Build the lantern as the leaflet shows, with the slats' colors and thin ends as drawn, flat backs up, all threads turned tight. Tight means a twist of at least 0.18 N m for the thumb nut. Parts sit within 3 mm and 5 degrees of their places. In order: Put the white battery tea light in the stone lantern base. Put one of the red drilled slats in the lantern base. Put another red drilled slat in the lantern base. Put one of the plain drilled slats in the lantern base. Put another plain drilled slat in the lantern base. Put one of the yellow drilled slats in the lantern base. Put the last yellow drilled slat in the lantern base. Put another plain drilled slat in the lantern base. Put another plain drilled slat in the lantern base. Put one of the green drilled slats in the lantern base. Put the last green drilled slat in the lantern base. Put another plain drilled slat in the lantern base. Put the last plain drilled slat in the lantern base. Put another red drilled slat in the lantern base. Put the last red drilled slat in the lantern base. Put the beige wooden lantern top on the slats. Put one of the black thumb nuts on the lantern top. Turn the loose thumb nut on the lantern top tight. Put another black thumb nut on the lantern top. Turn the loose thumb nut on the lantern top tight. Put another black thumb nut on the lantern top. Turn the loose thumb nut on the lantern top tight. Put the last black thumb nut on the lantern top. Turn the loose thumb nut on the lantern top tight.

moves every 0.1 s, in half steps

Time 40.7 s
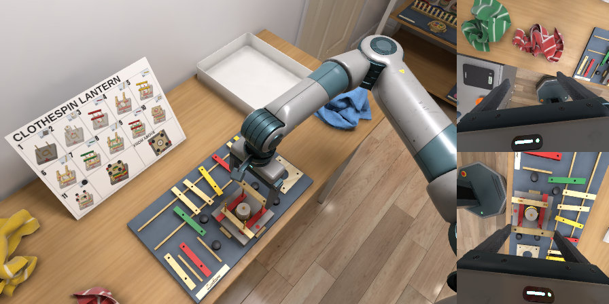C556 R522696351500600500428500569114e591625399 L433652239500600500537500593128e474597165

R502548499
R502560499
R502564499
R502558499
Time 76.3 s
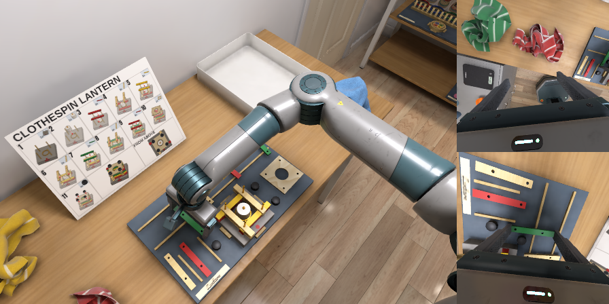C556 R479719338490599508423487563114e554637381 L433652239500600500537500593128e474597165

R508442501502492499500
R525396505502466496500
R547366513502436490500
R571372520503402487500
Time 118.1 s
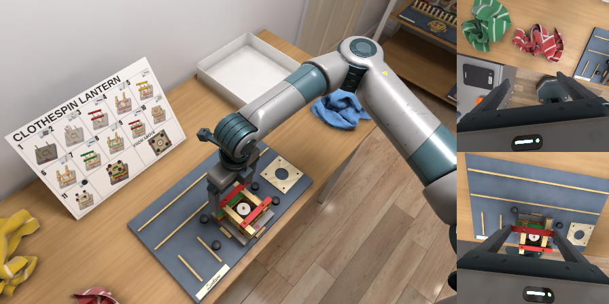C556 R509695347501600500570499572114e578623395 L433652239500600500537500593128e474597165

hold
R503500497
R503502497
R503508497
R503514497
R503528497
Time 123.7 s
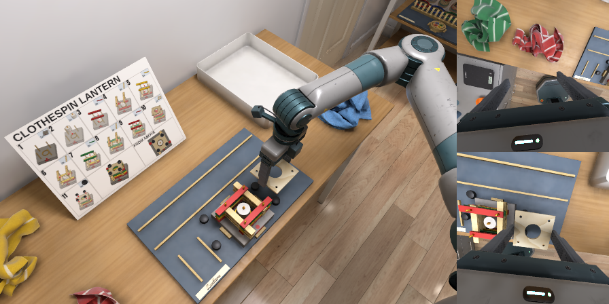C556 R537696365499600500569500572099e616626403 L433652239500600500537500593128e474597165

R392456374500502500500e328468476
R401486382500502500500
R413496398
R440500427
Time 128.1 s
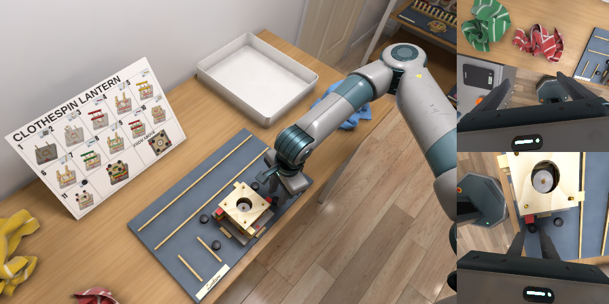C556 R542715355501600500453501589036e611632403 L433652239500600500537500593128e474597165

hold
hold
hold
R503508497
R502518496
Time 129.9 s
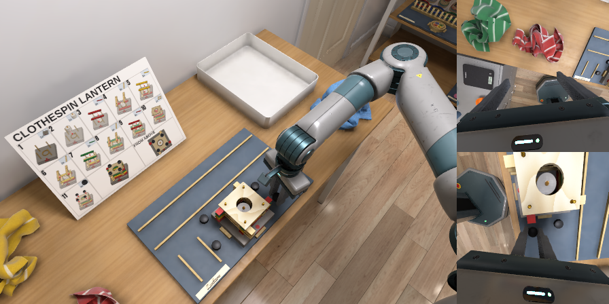C556 R542711354499600500445500584025e611631403 L433652240500600500537500593128e474597165

R487366485500402500500
R485404481499382498500
R484444480500372497500e466474497
R484478480500370497500
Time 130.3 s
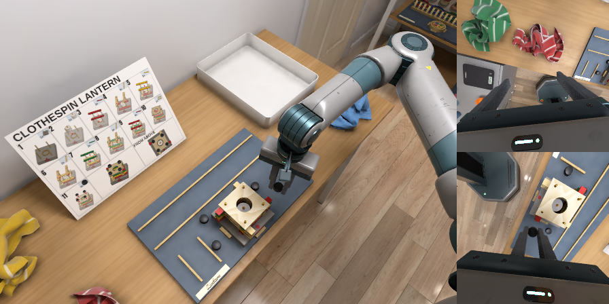C556 R540694352499600500411499545025e608624402 L433652239500600500537500593128e474597165

R484492480500368500500
R484498480500370500500
R484498480500370500500e469498497
R484498480500370500500
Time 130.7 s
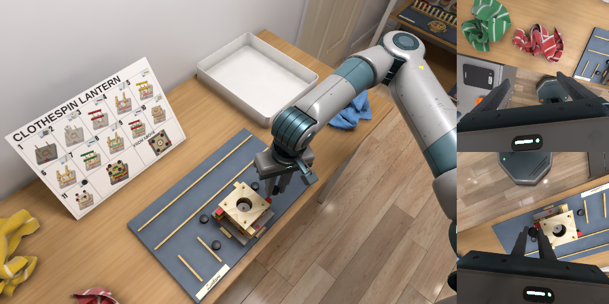C556 R537693349500600499405500470025e603624402 L433652239500600500537500593128e474597165

R482498481500370500500
R484498480500368500500
R484498480500368500500e467498494
R485498481500368500500
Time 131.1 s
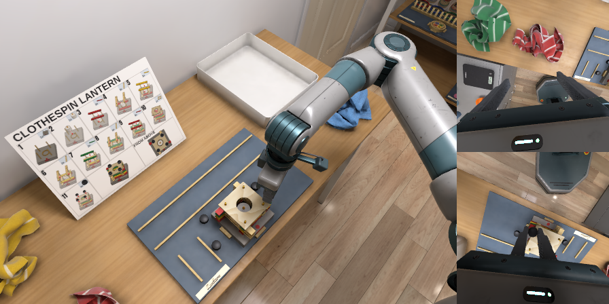C556 R533693346501600500461500408025e598624401 L433652239500600500537500593128e474597165

R485498481500372500500
R486498483501384502500
R487498485500402503500
R492502491500432500500
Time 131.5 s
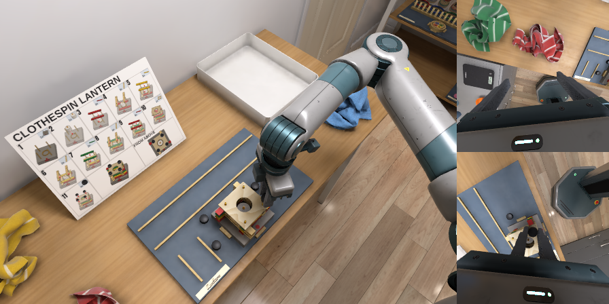C556 R531693343501600500522500403025e593624400 L433652239500600500537500593128e474597165

R498506494500462500500e492502499
R500508497
R502508499
R502506499
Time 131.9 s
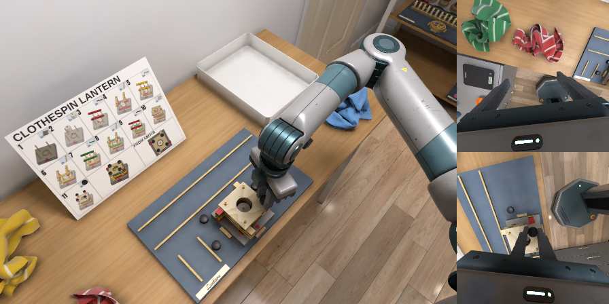C556 R530694342500600500544500410025e592624400 L433652239500600500537500593128e474597165

hold
hold
hold
R502500499
R502504499
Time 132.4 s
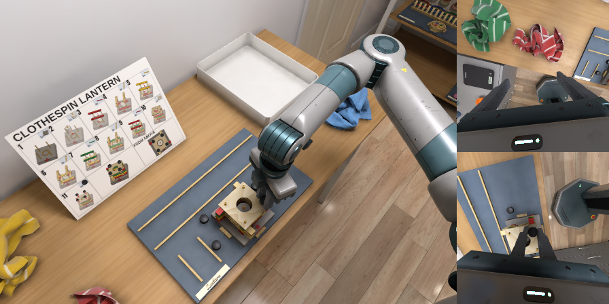C556 R530695342500600500544500410025e592624400 L433652239500600500537500593128e474597165

R502508499
R502512499
R502512499
R502512499
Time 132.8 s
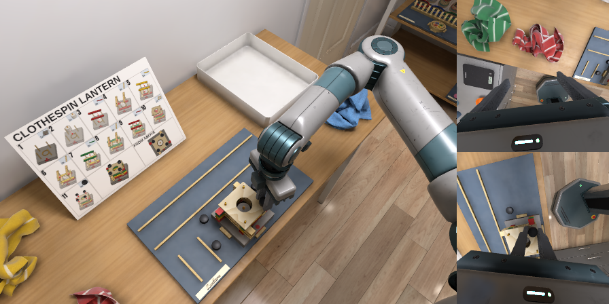C556 R530697343500600500544500410025e592625400 L433652239500600500537500593128e474597165

R502508499
R503506497500506500500
R502502499500544500500
R502500499500590500500e496496498
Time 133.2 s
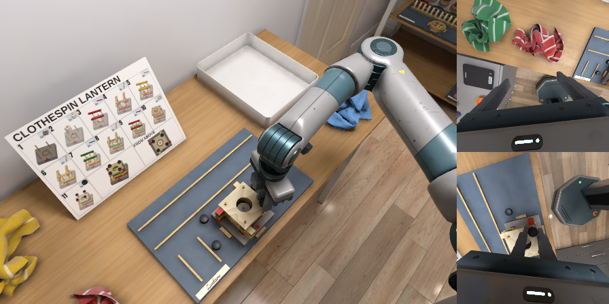C556 R530698342500600500533500406025e592626400 L433652239500600500537500593128e474597165

R502500499500626500500
R502500499500640500500
R502500499500642500500
R502500499500642500500e496500498
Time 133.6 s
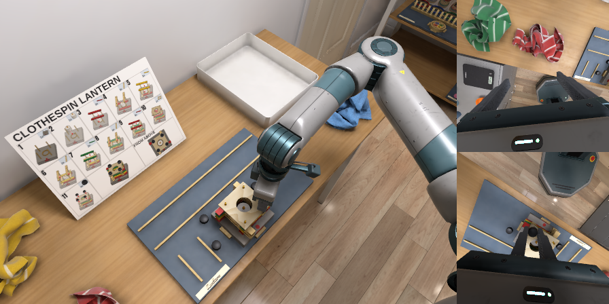C556 R530698342501600500465500406025e592626400 L433652239500600500537500593128e474597165

R502500499500642500500
R502500499500642500500
R502500499500642500500
R502500499500642500500e496502498
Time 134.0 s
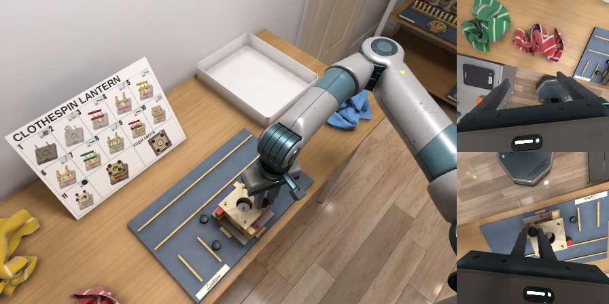C556 R530698342500600500407500463025e592626400 L433652239500600500537500593128e474597165

R502500499500642500500
R502500499500642500500
R503500500500642500500e495500497
R503500500502644499500
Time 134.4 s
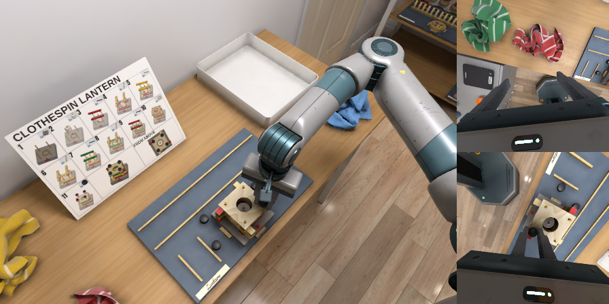C556 R530698342500600499415500553025e593626400 L433652239500600500537500593128e474597165

R503500500502644499500
R503500500502642499500e493500498
R503500500500642500500
R503500500500642500500
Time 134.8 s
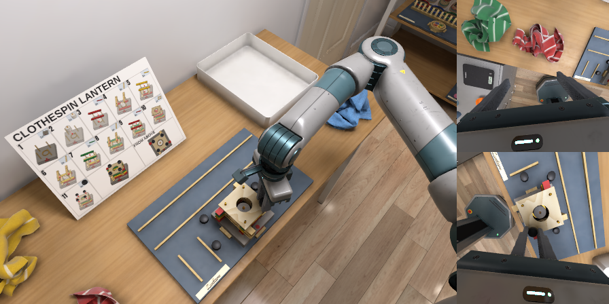C556 R530698342500600500482500598025e593626400 L433652239500600500537500593128e474597165

R503500500500642500500e496500498
R502500499502642499500
R502500499502642499500
R503500497500642500500e493498498 Le499502508
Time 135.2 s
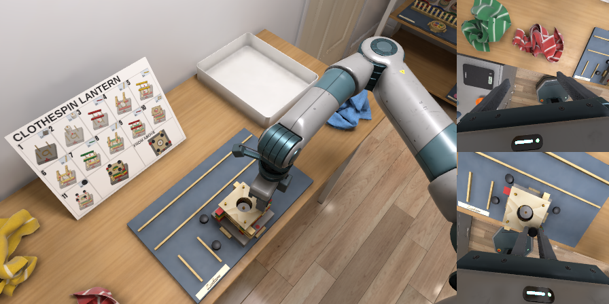C556 R530698343500600500552500585025e592626400 L433652239500600500537500593128e474597165

R503500497500642500500
R503500497500642500500
R503500497500644500500
R503498497500644500500e497500500
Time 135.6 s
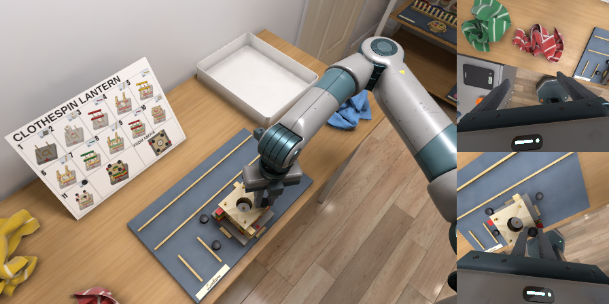C556 R530698343500600500600500508025e592626400 L433652239500600500537500593128e474597165

R503498497500642500500
R502498499500608500500
R502498499500564500500
hold
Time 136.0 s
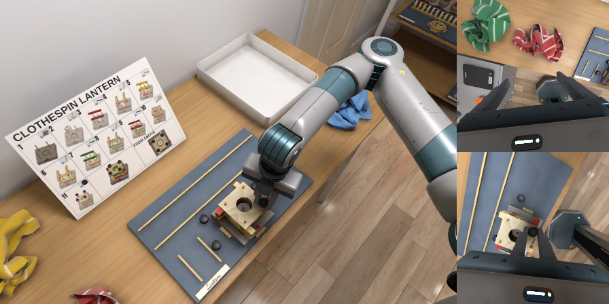C556 R530698343500600500588500452025e592626400 L433652239500600500537500593128e474597165

hold
hold
R502498499500452500510
R502498499500404500509e497496500
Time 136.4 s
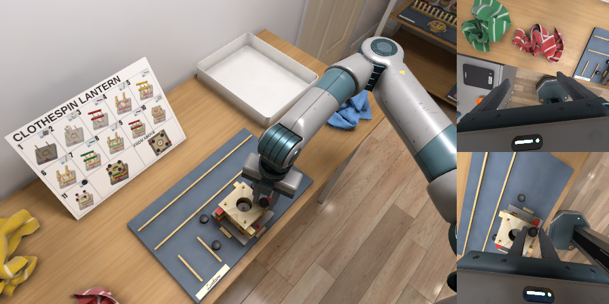C556 R530698343500600500590500456033e592626400 L433652239500600500537500593128e474597165

R502498499500366500500
R502498499500356500500
R503500497500354500500
R502498499500354500500e496498498
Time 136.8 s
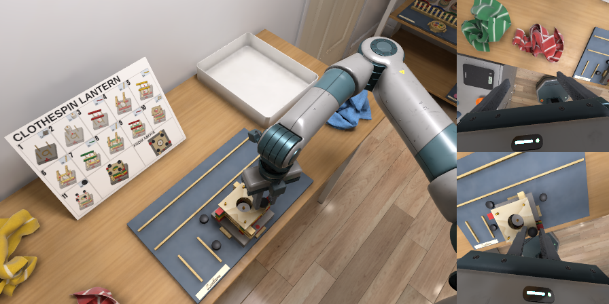C556 R530698343500600500594500534034e592626400 L433652239500600500537500593128e474596165

R502498499500354500500
R502498499500354500500
R502498496500352500500e498502501
R502498499500352500500
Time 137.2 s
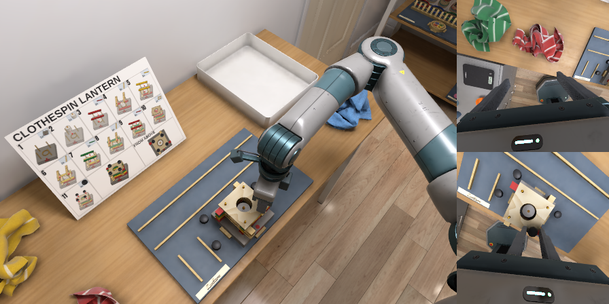C556 R530698343500600500536500593034e592626400 L433652239500600500537500593128e474597165

R502498499500352500500
R502498499500354500500e496496498
R502498499500354500500
R502498499500354500500
